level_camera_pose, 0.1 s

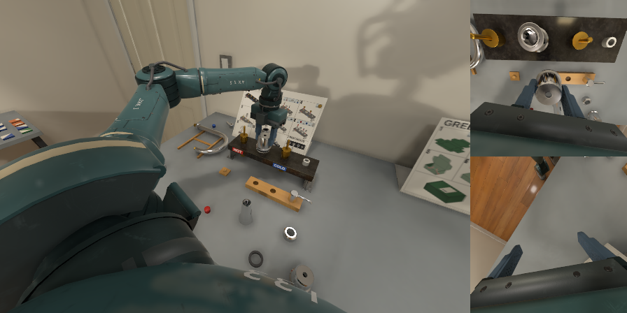R 494 139 -47, 0 100 1, -31 -1 95, 110. L 107 330 490, 0 100 0, 72 0 -69, 47. Base. Head 47 40. Camera 533, 0 64 76, 100 0 0
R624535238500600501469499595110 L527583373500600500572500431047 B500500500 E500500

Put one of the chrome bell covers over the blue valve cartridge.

L539577376500600500578500438040 E499500
